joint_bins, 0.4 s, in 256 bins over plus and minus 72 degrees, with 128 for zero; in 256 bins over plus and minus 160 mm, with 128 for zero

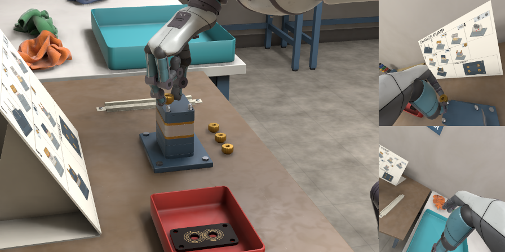R joints 29 106 -4 127 85 -58 42, 545 -429 444, 0 0 -100, 100 0 0, 119, tips 21 -14 152, 30 130 154, 6 130 155. L joints 92 44 -92 107 41 -92 107, 722 208 150, 1 0 -100, -75 -66 -1, 7, tips 21 -39 153, 23 -78 154, 9 -56 78. Torso joints 523. Camera 837 1342 585, -12 -91 -40, -99 13 1

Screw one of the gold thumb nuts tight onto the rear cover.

128 128 128 128 128 128 128 255 128 128 128 128 128 128 128 128 128 127 128 128 128 127 128 128 0 128 128 128 128 128 128 128 128 128 128
